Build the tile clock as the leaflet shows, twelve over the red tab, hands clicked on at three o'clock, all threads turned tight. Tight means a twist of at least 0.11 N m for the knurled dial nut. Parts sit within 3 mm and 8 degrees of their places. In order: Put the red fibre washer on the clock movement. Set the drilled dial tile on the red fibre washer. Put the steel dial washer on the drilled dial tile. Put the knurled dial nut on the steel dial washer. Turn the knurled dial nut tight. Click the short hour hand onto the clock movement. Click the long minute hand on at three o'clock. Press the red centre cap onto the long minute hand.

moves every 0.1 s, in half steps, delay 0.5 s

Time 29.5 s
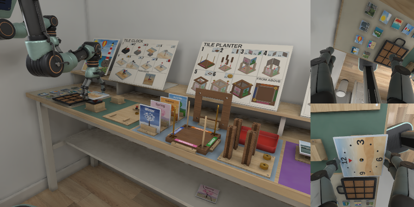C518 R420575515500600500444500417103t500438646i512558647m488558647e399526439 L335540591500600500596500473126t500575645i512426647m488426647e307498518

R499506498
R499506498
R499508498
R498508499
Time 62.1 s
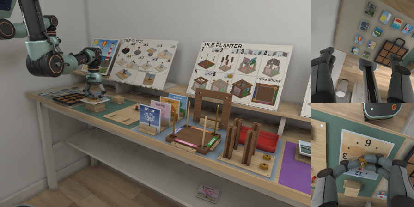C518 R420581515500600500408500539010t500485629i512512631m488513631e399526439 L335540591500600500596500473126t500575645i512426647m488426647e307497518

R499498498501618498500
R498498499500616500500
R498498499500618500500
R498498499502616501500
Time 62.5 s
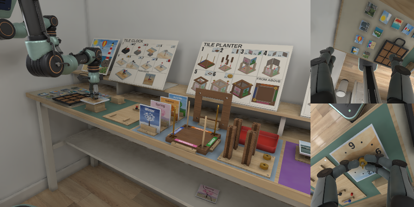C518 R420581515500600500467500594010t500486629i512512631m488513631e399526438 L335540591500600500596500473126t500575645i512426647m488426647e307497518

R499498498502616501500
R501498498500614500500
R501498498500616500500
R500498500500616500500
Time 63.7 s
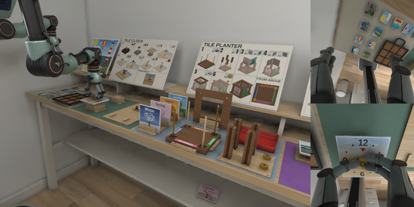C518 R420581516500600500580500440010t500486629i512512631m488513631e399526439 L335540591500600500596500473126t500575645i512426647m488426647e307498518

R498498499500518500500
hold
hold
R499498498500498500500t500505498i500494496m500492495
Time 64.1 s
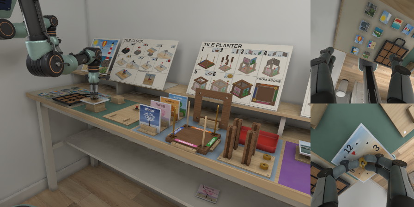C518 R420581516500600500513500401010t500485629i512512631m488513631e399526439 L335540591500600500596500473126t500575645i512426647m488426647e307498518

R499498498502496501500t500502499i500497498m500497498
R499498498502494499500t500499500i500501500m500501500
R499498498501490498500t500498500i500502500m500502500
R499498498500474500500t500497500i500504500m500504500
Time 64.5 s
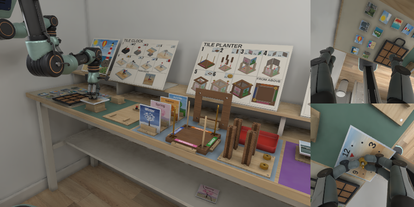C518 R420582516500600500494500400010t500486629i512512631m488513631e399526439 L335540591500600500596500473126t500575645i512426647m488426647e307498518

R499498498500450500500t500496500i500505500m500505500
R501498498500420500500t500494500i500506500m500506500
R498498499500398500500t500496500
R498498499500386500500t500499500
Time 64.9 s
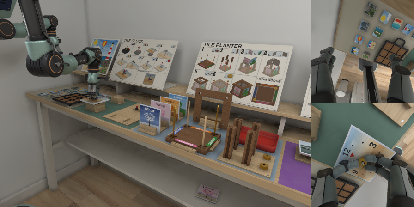C518 R420581516500600501497501400011t500484629i512513631m488513631e399526438 L335540591500600500596500473126t500575645i512426647m488426647e307498518

R499498498500382500500
R499498498500382500500
R499498498500382500500
R499498498500382500500
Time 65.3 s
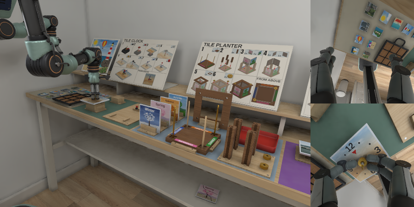C518 R420581516500600500541500409022t500479629i512518631m488518631e399526439 L335540591500600500596500473126t500575645i512426647m488426647e307498518

R499498498500384500500
R499498498500380500500
R499498496500382500500
R499498496500382500500
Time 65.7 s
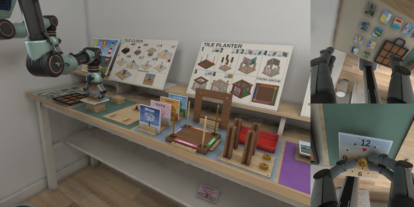C518 R420581516500600500596500472024t500479629i512520631m488520631e399526439 L335540591500600500596500473126t500575645i512426647m488426647e307498518

R501498498500382500500
R501498498500382500500
R501498498500380500500
R501498498500380500500
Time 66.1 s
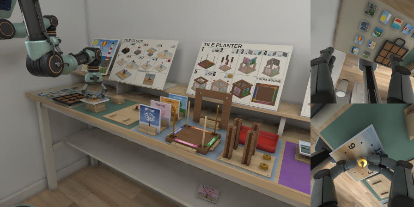C518 R420581515500600500584500554024t500479629i512520631m488520631e399526439 L335540591500600500596500473126t500575645i512426647m488426647e307498518

R500498500500384500500
R500498500500384500500
R500498500500382500500
R501498498500384500500
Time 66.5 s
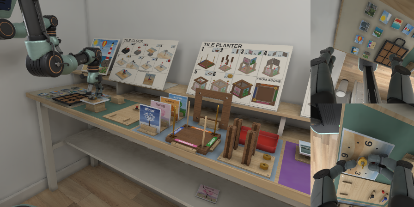C518 R420581515500600500512500599024t500479629i512520631m488520631e399526438 L335540591500600500596500473126t500575645i512426647m488426647e307498518

R499498498500382500500
R499498498500382500500
R498498499500382500500
R500498500500382500500
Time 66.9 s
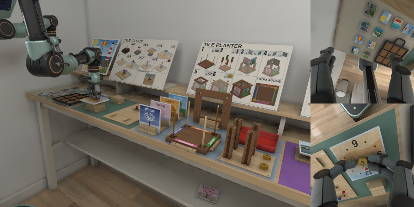C518 R420581515500600500433500574024t500479629i512520631m488520631e399526439 L335540591500600500596500473126t500575645i512426647m488426647e307497518

R498498499500384500500
R498498499500382500500
R498498499500390500500
R499498498500430500500
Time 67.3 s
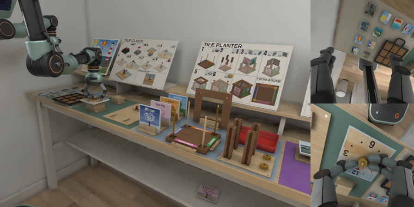C518 R420581515500600500400500497024t500479629i512520631m488520631e399526438 L335540591500600500596500473126t500575645i512426647m488426647e307498518

R499498498500474500500
hold
hold
Rt500505501i500495500m500496500
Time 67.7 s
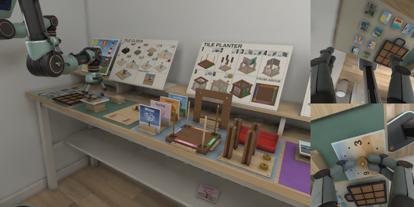C518 R420581516500600500437500422024t500479629i512520631m488520631e399526439 L335540591500600500596500473126t500575645i512426647m488426647e307498518

R499498498502504501500t500506500m500495500
Ri500495500m500495500
R501498498501504498500t500501500i500494500m500495500
R501498498501508498500t500498500i500494500m500495500
R499498498500514500500i500494500m500498500
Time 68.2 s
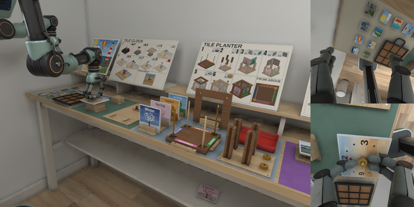C518 R420581516500600500455500411024t500479629i512520631m488520631e399526439 L335540591500600500596500473126t500575645i512426647m488426647e307498518

R499498498500534500500t500501499i500499499m500499499
R500498500500558500500t500506497i500498498m500497498
R500498500500584500500i500499498
R498498499500604500500i500498498
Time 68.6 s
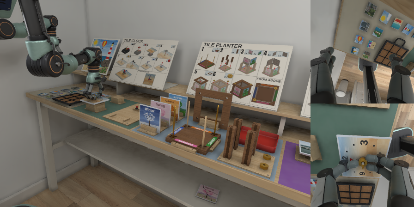C518 R420581516500600500453500412014t500484630i512514631m488515631e399526439 L335540591500600500596500473126t500575645i512426647m488426647e307498518

R499498498500614500500t500504498i500497498m500495498
R499498498502616501500t500505498i500496498m500494497
R499498498500614500500t500506497i500495497m500493496
R501498498500616500500
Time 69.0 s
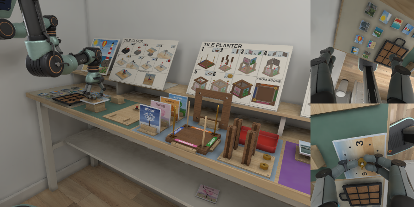C518 R420581515500600500432500427012t500483629i512511631m488513631e399526439 L335540591500600500596500473126t500575645i512426647m488426647e307498518

R501498498500618500500t500508497i500493497m500491496
R501498498500614500500
R501498498500618500500
R501498498500616500500i500493496
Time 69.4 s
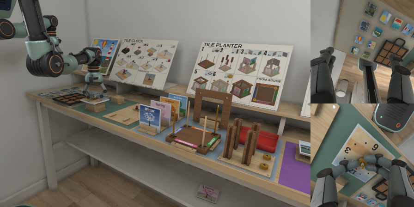C518 R420581515500600500400500497010t500485628i512511630m488513631e399526438 L335540591500600500596500473126t500575645i512426647m488426647e307497518

R501498498500616500500
R499500498500614500500
R499500498500616500500
R499498498500616500500
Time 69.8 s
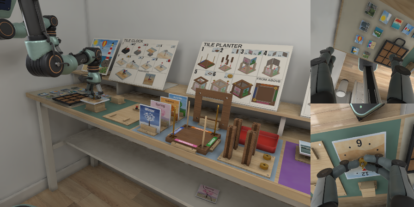C518 R420581515500600500432500573010t500485629i512511631m488514631e399526438 L335540591500600500596500473126t500575645i512426647m488426647e307497518

R499498498500614500500
R499498498500618500500
R499498498500616500500
R499498498500616500500
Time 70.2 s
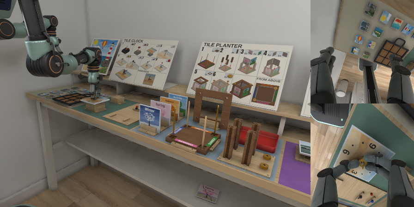C518 R420581515500600500510500600010t500485629i512511631m488513631e399526439 L335540591500600500596500473126t500575645i512426647m488426647e307497518

R499498498500614500500
R499498498500616500500
R499498498500616500500
R499498498501616498500
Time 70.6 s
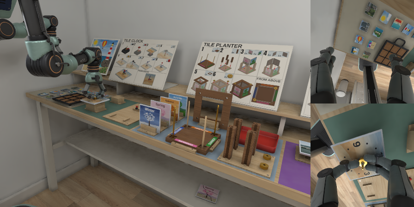C518 R420581516500600500581500559010t500486629i512511631m488513631e399526439 L335540591500600500596500473126t500575645i512426647m488426647e307498518

R499498498501616498500m500490494
R499498498502616501500
R499498498502614501500
R498498499500598500500
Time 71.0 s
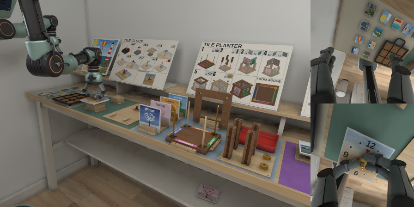C518 R420581516500600500598500478010t500486629i512511631m488513631e399526439 L335540591500600500596500473126t500575645i512426647m488426647e307498518

R498498499500572500500
R498498499500542500500
R499498498500516500500
hold
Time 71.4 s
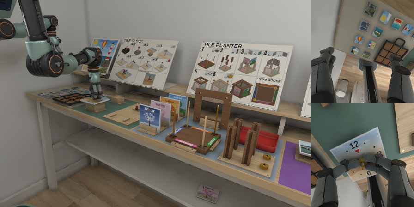C518 R420581516500600500549500413010t500486629i512511631m488513631e399526439 L335540591500600500596500473126t500575645i512426647m488426647e307498518

hold
R498498499500498500500t500504498i500495497m500494496
R498498499500496500500t500501500i500499500m500499500
R499498498500494500500t500499500i500501500m500501500
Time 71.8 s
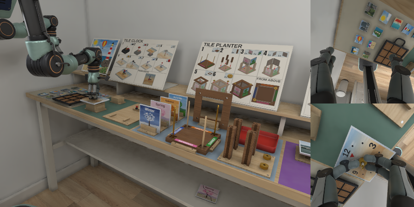C518 R420581516500600500496500400010t500486629i512511631m488513631e399526439 L335540591500600500596500473126t500575645i512426647m488426647e307498518

R499498498501490498500t500497500i500503500m500503500
R499498498501474498500t500496500i500504500m500504500
R498498499500452500500t500494500i500508500m500507500
R498498499500420500500m500505500
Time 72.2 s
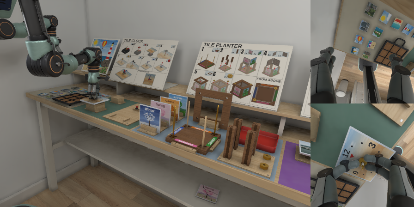C518 R420581516500600500495500400010t500485629i512511631m488513631e399526439 L335540591500600500596500473126t500575645i512426647m488426647e307498518

R499498498500396500500t500498500m500503499
R499498498500386500500
R499498498500384500500i500501499
R499498498500384500500
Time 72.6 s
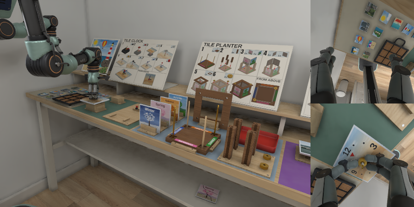C518 R420581516500600500509500400016t500482629i512514631m488516631e399526439 L335540591500600500596500473126t500575645i512426647m488426647e307498518

R499498498500382500500
R499498498500380500500
R499498498500380500500
R499498498500380500500
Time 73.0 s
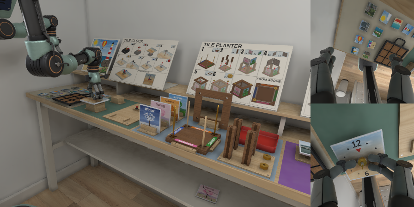C518 R420581516500600500575500434024t500479629i512520631m488520631e399526439 L335540591500600500596500473126t500575645i512426647m488426647e307498518

R499498498500382500500
R499498498500384500500
R501498498500382500500
R501498498500384500500
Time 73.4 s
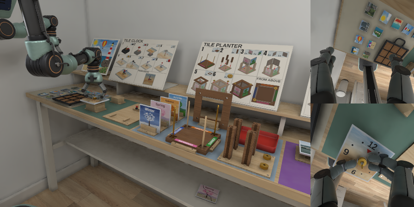C518 R420581515500600500599500514024t500479629i512520630m488520631e399526439 L335540591500600500596500473126t500575645i512426647m488426647e307498518

R501498498500382500500
R501498498500382500500
R501498498500384500500
R501498498500384500500
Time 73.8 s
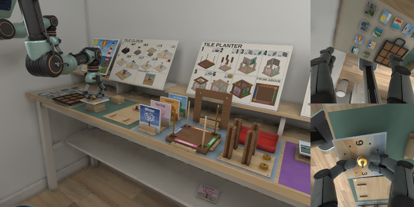C518 R420581515500600500553500585024t500479629i512520630m488520631e399526438 L335540591500600500596500473126t500575645i512426647m488426647e307498518

R501498498500382500500
R500498500501380498500
R500498500501390498500
R498498499500430500500
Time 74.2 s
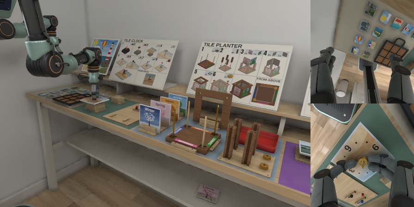C518 R420581515500600500470500595024t500479629i512520630m488520631e399526438 L335540591500600500596500473126t500575645i512426647m488426647e307497518

R499498498500472500500
hold
hold
R498498499500502500500t500504500i500496500m500496500
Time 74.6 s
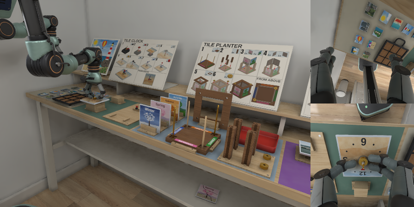C518 R421581515500600500408500540024t500479629i512520630m488520631e399526438 L335540591500600500596500473126t500575645i512426647m488426647e307497518

R498498499500504500500t500505500i500495500m500495500
R499498498500504500500m500495500
R499498498500504500500t500503500i500495500m500495500
R499498498500508500500t500503500i500495500m500495500
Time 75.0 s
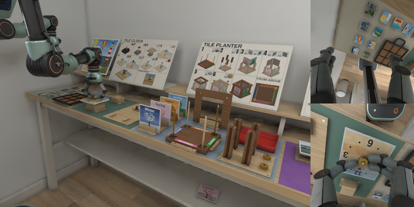C518 R421581515500600500402500520024t500479629i512520630m488520631e399526438 L335540591500600500596500473126t500575645i512426647m488426647e307498518

R499498498500518500500t500503500i500495500m500495500
R499498498500550500500t500498500i500495500m500495500
R499500498500584500500t500501498i500498499m500498498
R501500498500604500500t500507495i500495496m500494496
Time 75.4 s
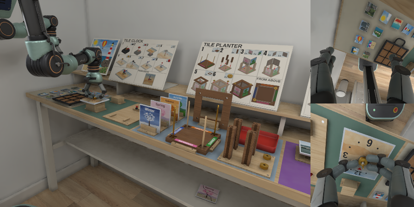C518 R420581515500600500402500522015t500483629i512516630m488516631e399526438 L335540591500600500596500473126t500575645i512426647m488426647e307498518

R501500498500606500500t500513492i500492494m500491494
R499498498500606500500t500513492i500491494m500490494
R499498498500608500500t500514492i500489494m500489494
R499498498500608500500
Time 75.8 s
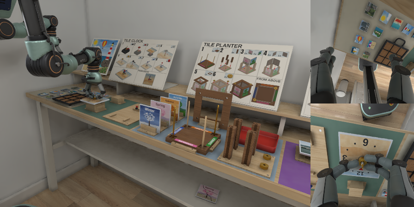C518 R420581515500600500412500547011t500483630i512512631m488512631e399526438 L335540591500600500596500473126t500575645i512426647m488426647e307497518

R499498498500606500500
R499498498502608501500m500488493
R499498498502606501500
R498498499500608500500
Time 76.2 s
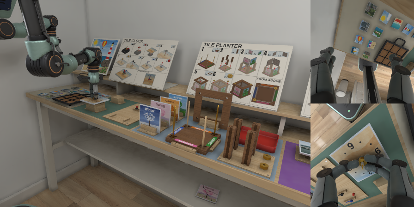C518 R420581515500600500470500596010t500485629i512512630m488512631e399526438 L335540591500600500596500473126t500575645i512426647m488426647e307498518

R498498499500610500500
R498498499500608500500
R499498498500604500500
R499498498500596500500
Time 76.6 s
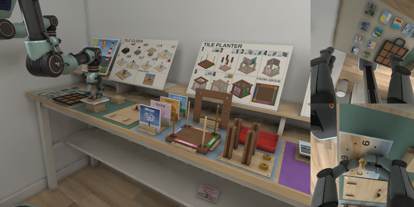C518 R420581515500600500545500589010t500485629i512512631m488513631e399526438 L335540591500600500596500473126t500575645i512426647m488426647e307498518

R499498498500580500500
R499498498500564500500
R499498498500548500500
R499498498500542500500
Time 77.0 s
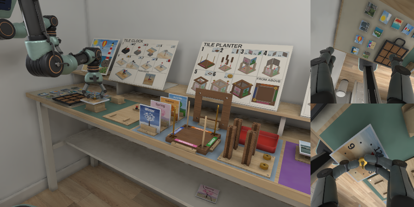C518 R420581516500600500595500530010t500485629i512512631m488513631e399526438 L335540591500600500596500473126t500575645i512426647m488426647e307498518

R499500498500538500500
R499500498500530500500
R499500498500520500500
R499500498500514500500
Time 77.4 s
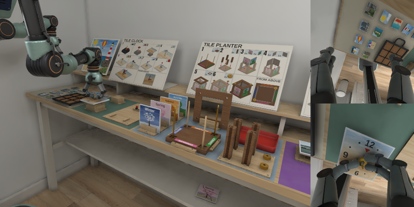C518 R420581516500600500597500476010t500485629i512512631m488513631e399526439 L335540591500600500596500473126t500575645i512426647m488426647e307498518

R499500498500514500500
R499500498500514500500
R499500498500514500500
R499500498500514500500t500513493
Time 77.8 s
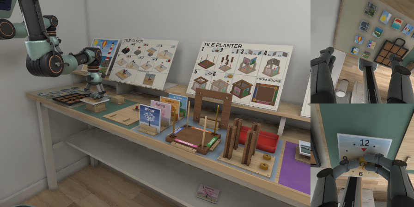C518 R420581516500600500589500454010t500485629i512512631m488513631e399526439 L335540591500600500596500473126t500575645i512426647m488426647e307498518

R499498498500498500500
hold
hold
hold
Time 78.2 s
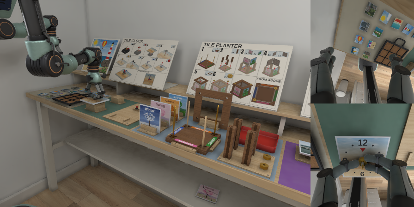C518 R420581516500600500584500445010t500485629i512512631m488513631e399526439 L335540591500600500596500473126t500575645i512426647m488426647e307498518

hold
Rt500510494i500491494m500489494
R499496498t500504498i500496498m500496498
Rt500499500i500501500m500501500
